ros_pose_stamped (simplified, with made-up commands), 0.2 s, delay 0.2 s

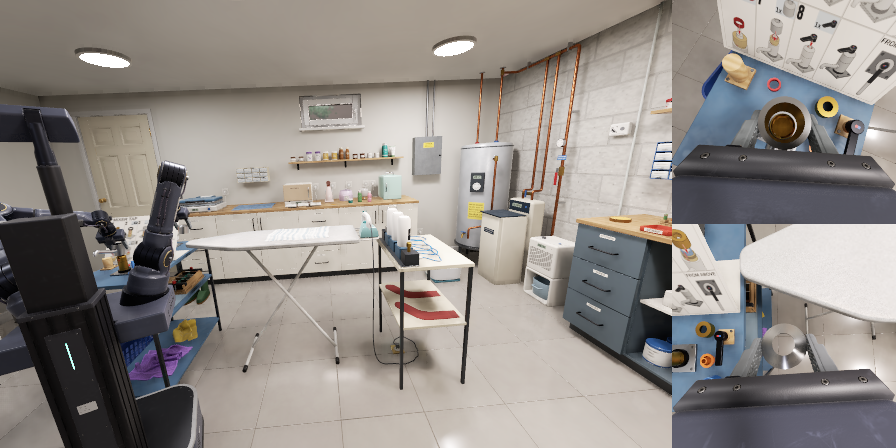R 460 -281 234, 49 -17 -86, -33 -94 0, 57. L 570 51 147, 58 -3 -82, -7 -100 -1, 57. Base. Camera -1174 -454 543, 88 -41 -23, -43 -90 -5
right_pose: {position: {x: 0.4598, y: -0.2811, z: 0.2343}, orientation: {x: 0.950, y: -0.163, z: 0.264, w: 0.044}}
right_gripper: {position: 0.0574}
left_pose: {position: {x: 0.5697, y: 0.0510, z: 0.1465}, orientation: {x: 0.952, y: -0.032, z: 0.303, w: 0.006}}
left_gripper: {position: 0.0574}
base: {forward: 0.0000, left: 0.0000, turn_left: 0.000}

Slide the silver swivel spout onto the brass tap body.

right_pose: {position: {x: 0.4600, y: -0.2808, z: 0.2347}, orientation: {x: 0.950, y: -0.163, z: 0.264, w: 0.045}}
right_gripper: {position: 0.0520}
left_pose: {position: {x: 0.5698, y: 0.0510, z: 0.1382}, orientation: {x: 0.954, y: -0.032, z: 0.299, w: 0.008}}
left_gripper: {position: 0.0475}
base: {forward: 0.0000, left: 0.0001, turn_left: 0.000}
